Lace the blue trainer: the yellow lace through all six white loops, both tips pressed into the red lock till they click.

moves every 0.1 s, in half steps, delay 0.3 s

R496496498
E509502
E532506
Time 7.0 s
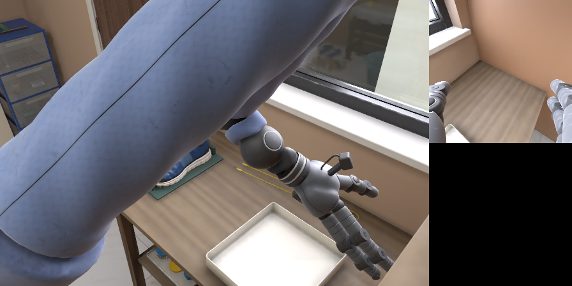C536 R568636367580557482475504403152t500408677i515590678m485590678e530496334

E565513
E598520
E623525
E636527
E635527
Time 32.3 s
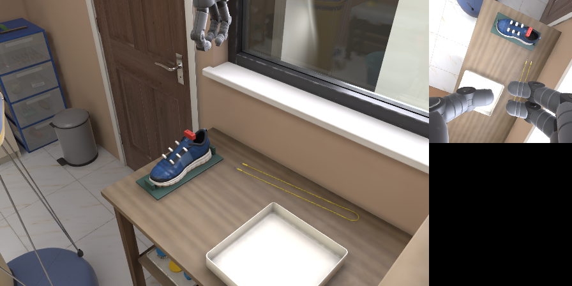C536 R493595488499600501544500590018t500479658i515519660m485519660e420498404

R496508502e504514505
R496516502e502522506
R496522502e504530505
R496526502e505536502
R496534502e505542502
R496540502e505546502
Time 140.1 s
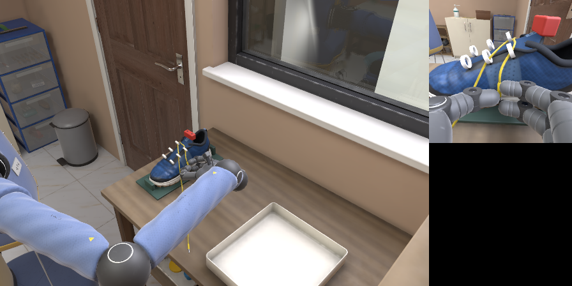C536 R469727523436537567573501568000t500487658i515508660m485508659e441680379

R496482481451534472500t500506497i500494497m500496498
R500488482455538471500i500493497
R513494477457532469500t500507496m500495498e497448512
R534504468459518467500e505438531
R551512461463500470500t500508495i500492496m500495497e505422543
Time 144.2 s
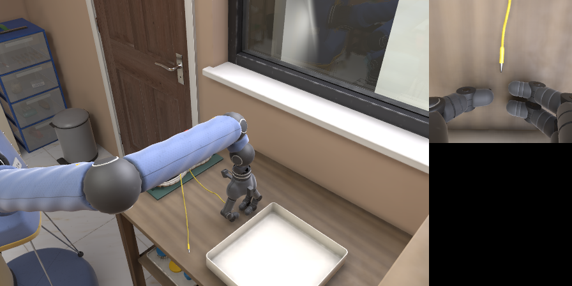C536 R515741474500600500576500565019t500479659i515520660m485520660e439633397

R484488516500432500500e496480514
R486490517500432500500e497484512
R484490516500434500500e499488512
R484490514500434500500e497486512
R484492514500432500500
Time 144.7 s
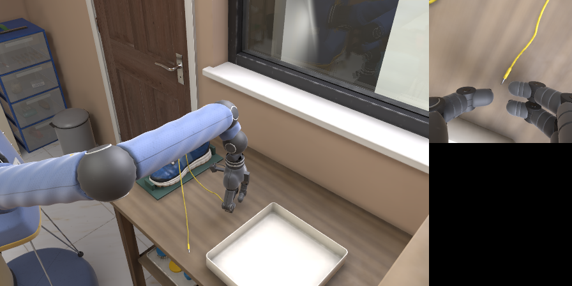C536 R510733480500600500533500594019t500479659i515520660m485520660e436626399

R486492515500432500500
R486494515500434500500
R487496513500434500500e497484512
R487498513500432500500e496482514
R487496513500432498500e499490510
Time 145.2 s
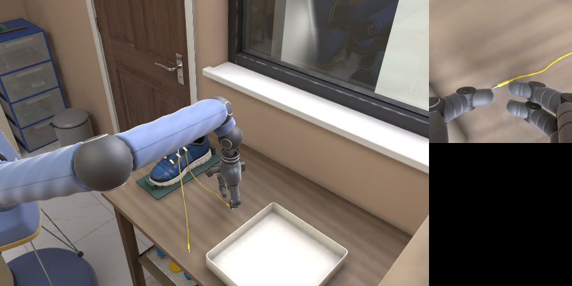C536 R506732484500600500470500595019t500479659i515520660m485520660e435621402

R487498513500432498500e508514499
R487498513500432500500e508516499
R487502511500432500500
R489500513500434500500
R489498513500434500500e505504507
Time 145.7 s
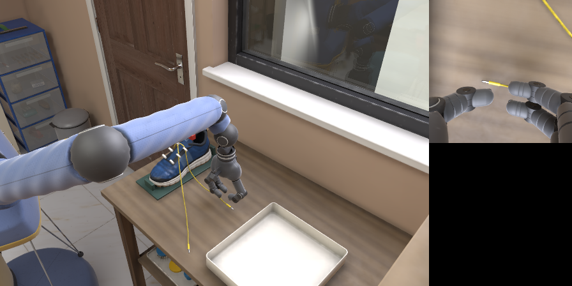C536 R503732487500600500419500559019t500479659i515520660m485520660e434618404

R489500511500432500500e510516501
R487502511500432500500
R487502511500432498500
R487502513500432498500
R489500511500434500500e510516503
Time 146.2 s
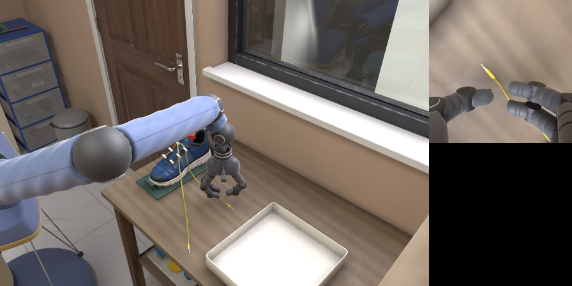C536 R500733490500600500400500498019t500479659i515520660m485520660e435618405

R491500509500446500500e512520499
R493502505500462500500e508512501
R494498503500480500500
R496496504
hold
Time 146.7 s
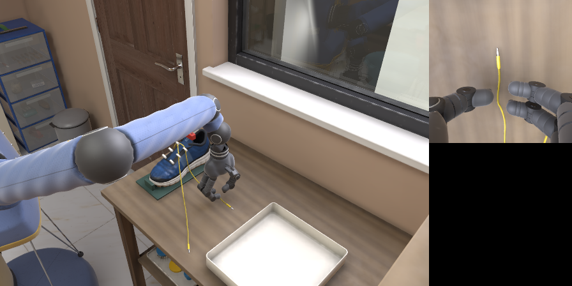C536 R498734493500600500419500441019t500479659i515520660m485520660e435619405

hold
R488504515500490500500
R477512528500478498500
R472514533498472498500
R474512533498472500500
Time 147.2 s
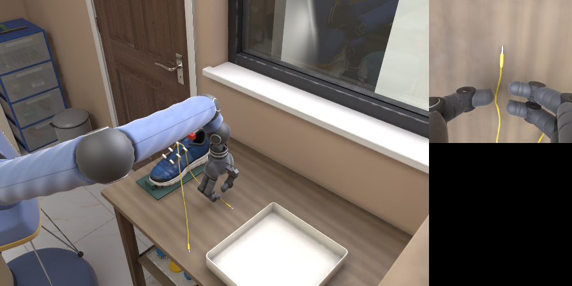C536 R497734493500600500425500434019t500479659i515520660m485520660e435619405

R477510528500478500500
R482508518500486500500
R491502509500492500500
hold
hold
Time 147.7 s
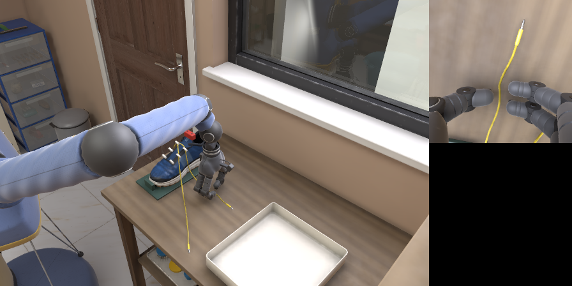C536 R491738501501600499442500418019t500479659i515520660m485520660e437619410

hold
R496498500
R496502500502498500500
R498504500502496500500e509524489
R498504500500496500500e513530489
R498504500500498500500e511524493
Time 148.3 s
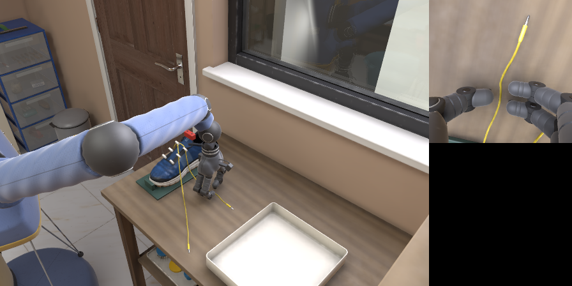C536 R490739502500600500444500417019t500479659i515520660m485520660e437619411

R498504502
R496504502
R496502502
R498502502
R498506500
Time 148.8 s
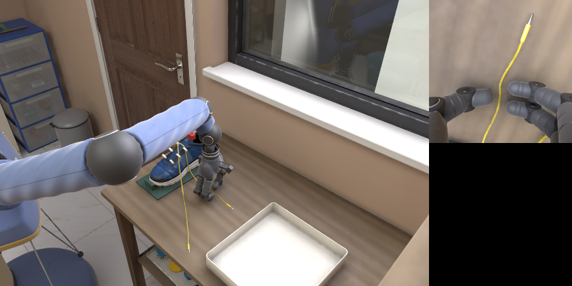C536 R490741502500600500446500416019t500479659i515520660m485520660e439623409

R498496500
Ri500500501m500500501
hold
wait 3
Rt500505500i500495500m500495500
R498498502
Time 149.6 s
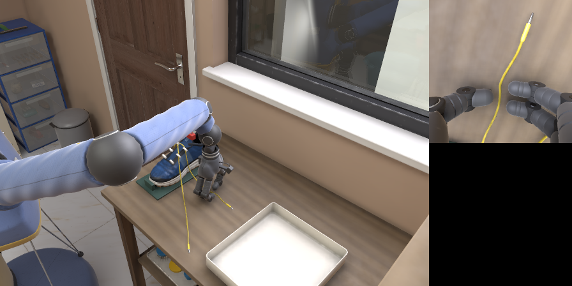C536 R490741502500600500446500416018t500479659i515520660m485519660e439624408

Rt500505500i500495500m500495500
R498500502t500504500i500495500m500495500
Rt500503500i500495500m500495500
Rt500503500i500495500m500495500
R498498500t500504500i500495500m500495500
Rt500504500i500495500m500496500
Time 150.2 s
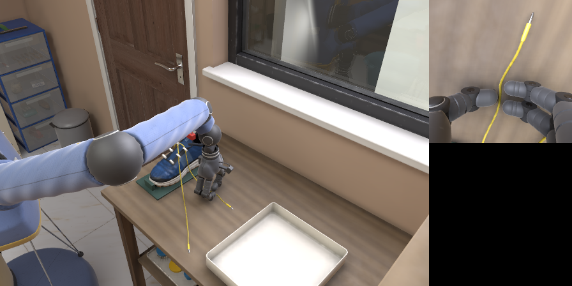C536 R490741502500600500446500416006t500485659i515513660m485513660e439624409

Rt500504500
R498500502t500500499i500499500m500499500
Rt500503498i500497499m500497499
Rt500505497i500495498m500495498
R498498500t500506496i500495497m500494497
